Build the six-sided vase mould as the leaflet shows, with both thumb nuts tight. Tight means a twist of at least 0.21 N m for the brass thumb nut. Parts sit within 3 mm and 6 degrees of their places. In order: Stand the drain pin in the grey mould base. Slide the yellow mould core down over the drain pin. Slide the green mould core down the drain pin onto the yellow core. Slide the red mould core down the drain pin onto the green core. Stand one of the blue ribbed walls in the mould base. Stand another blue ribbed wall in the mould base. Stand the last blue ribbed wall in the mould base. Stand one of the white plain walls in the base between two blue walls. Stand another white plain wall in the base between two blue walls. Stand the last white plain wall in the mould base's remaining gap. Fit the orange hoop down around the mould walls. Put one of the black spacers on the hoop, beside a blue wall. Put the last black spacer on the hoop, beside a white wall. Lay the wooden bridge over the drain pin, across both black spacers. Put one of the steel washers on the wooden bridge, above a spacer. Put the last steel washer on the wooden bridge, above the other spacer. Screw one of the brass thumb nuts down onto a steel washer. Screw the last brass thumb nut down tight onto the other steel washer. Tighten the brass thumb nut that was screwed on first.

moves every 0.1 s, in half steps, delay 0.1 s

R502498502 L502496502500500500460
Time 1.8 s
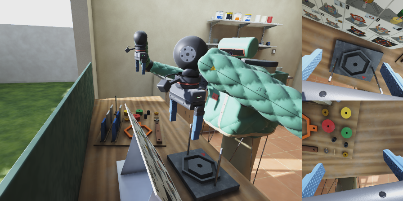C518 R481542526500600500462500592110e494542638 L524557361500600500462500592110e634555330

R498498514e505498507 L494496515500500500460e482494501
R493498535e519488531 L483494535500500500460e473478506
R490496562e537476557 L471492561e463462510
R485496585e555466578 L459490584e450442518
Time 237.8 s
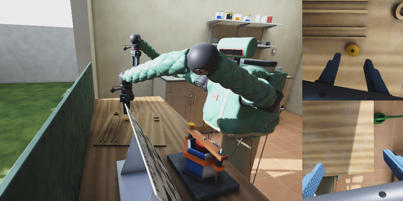C518 R467542600500600500462500592110e538543687 L463600492501600500520500598044e549507406

L502520500
L502540500500502502500
L502552498
L502548498500502500500e478534512
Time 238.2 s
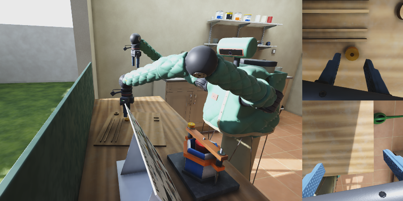C518 R467542600500600500462500592110e538543687 L463610491500600500521500598044e547512405

L502538500e480528513
L502524502e483526511
L504510499e489516510
Le489514510
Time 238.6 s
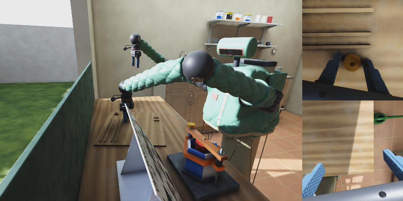C518 R467542600500600500462500592110e538543687 L463615492500600500521500598044e546514406

hold
hold
L502496498500500500460
L502496500500500500460
L502496500500500500460
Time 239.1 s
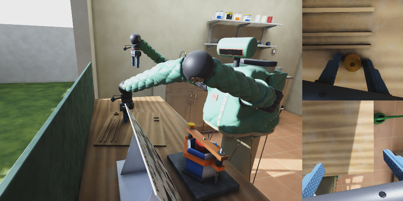C518 R467542600500600500462500592110e538543687 L463615491500600500521500598034e546514406

L504496499500500500471
L504494499
L502478498
L502462498
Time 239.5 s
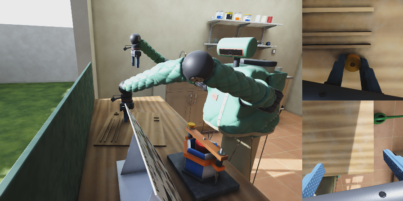C518 R467542600500600500462500592110e538543687 L463613492501600500521500598027e546514406

L502456500
L504460499e500490510
L504476499e496498511
L502490500
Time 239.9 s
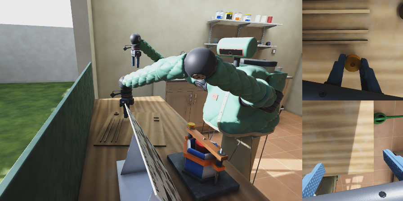C518 R467542600500600500462500592110e538543687 L463606492500600500521500598027e548510406

hold
hold
L517490481500490502500
L531482463500478502500
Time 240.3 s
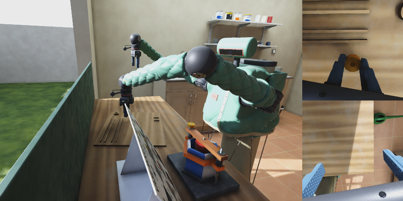C518 R466542600500600500462500592110e538543687 L464606490500600500518500598027e549509404

L540474449500470500500e529480467
L546474444500466500500e533476466
L545474440500464500500e537476464
L547474438500464498500e541476463
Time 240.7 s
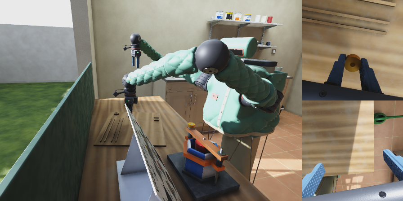C518 R467542600500600500462500592110e538543687 L471601480499600500497500600027e559502395

L547474440500464498500e541478465
L547474438500464500500e543478465
L547472440500464500500e545478464
L547472440500464500500e545480466
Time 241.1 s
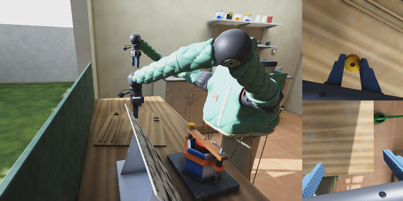C518 R467542600500600500462500592110e538543687 L481596467500600500470500595027e571495385

L549474438500464500500e548480468
L547474438500464500500e548482470
L547472438500462498500e550482470
L547472440500464498500e548484472
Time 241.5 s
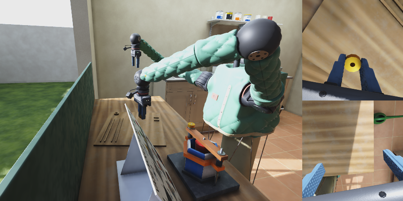C518 R467542600500600500462500592110e538543687 L491591453499600500444500583027e585489377

L547474440500464500500e551496464
L547474440500464500500e549518450
L549474438500464500500e551520449
L549472438500464500500e553522451
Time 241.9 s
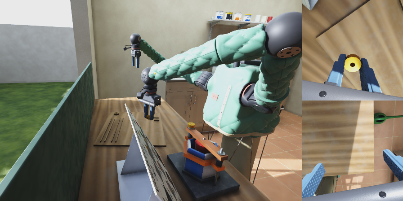C518 R467542600500600500462500592110e538543687 L502585438500600500421500562027e599489366

L547474440500464500500e551530451
L547474440500464498500
L547474440500464498500e553516465
L547474440500464500500e554534457
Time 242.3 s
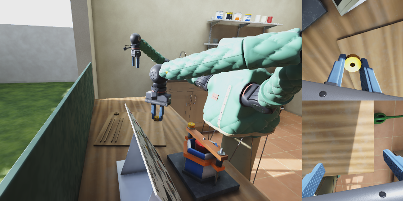C518 R467542600500600500462500592110e539543687 L510581427500600500409500541027e614493356

L549474438500462500500e557532461
L547474438500464500500e556518471
L547474440500464500500e554532467
L549474440498464498500e555540465
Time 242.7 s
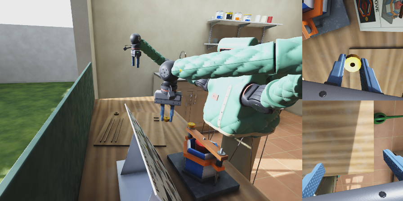C518 R467542600500600500462500592110e539543687 L520575413499600500401499514027e629500347

L549476438500464498500e555528475
L547476438500464500500e558520481
L547478438500464500500e554540473
L549480438500464500500e551548474
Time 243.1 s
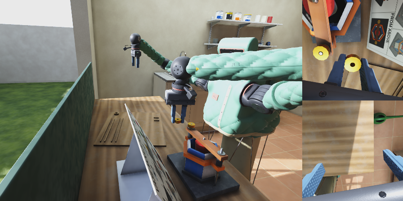C518 R467542600500600500462500592110e539543687 L530571400500600500401500487027e644507340

L548482436500462500500
L549484438498464498500
L549482438498464498500
L549484440500464500500
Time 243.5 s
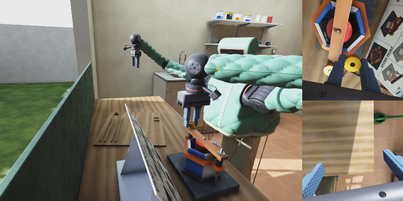C518 R467542600500600500462500592110e539543687 L540567386500600500408500460027e658515336

L549484438500462500500e553528492
L549486438500464500500e550522496
L547484438500466500500
L547484440500466500500
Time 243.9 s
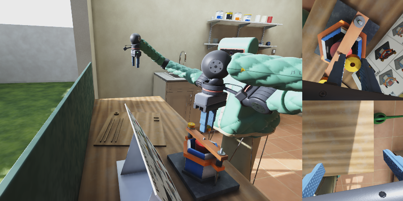C518 R467542600500600500462500592110e539543687 L550564372500600500423500436027e672523334

L539488449498470498500
L529490463498478498500
L515494481
L508496497500498500500
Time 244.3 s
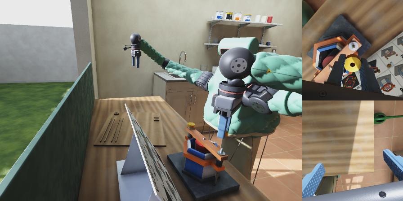C518 R467542600500600500462500592110e538543687 L557562362500600500437500422027e679528334

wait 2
L502498500
hold
L500498500
hold
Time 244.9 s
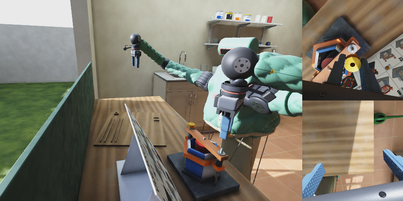C518 R467542600500600500462500592110e538543687 L558562362500600500437500422027e679528334

hold
hold
L504516499
L504532501
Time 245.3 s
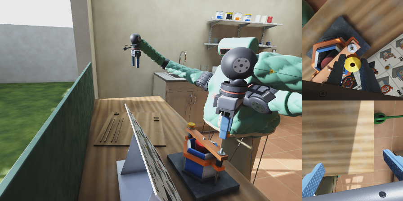C518 R467542600500600500462500592110e538543687 L557564362500600500437500422027e679529333

L502538502
L502534500
L502526500
L502516500e491514495
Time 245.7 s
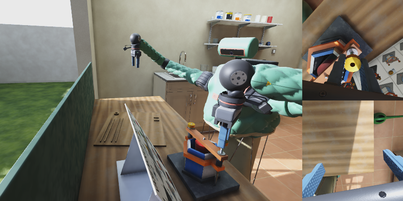C518 R467542600500600500462500592110e538543687 L557572362500600500437500422027e679532333

L502510502
L504508501
L502506500
L502508500
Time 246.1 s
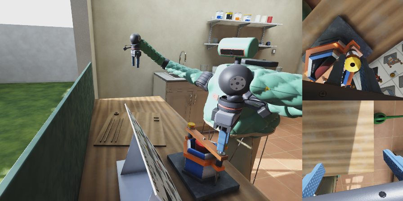C518 R467542600500600500462500592110e538543687 L557574362500600500437500422027e679535332

L502512500
L502512502
L502506502
hold
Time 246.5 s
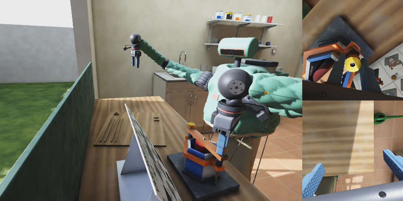C518 R467542600500600500462500592110e538543687 L557576362500600500437500422027e679535332

hold
L502500500500546500500
L502500500500592500500e491502497
L502500500500606500500
L502500500500610500500e492496499
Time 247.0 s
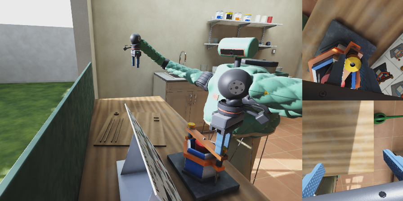C518 R467542600500600500462500592110e538543687 L557576362500600500410500456027e679537332

L502500500500610500500
L502500500500610500500
L502500500500608500500e492498499
L502500500500610500500
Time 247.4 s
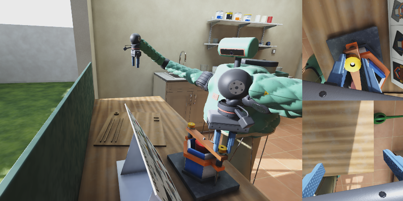C518 R467542600500600500462500592110e538543687 L557577362500600500411500547027e679537332

L502500500500610500500
L502500500500608500500e492496499
L502500500500608500500
L502500500500608500500
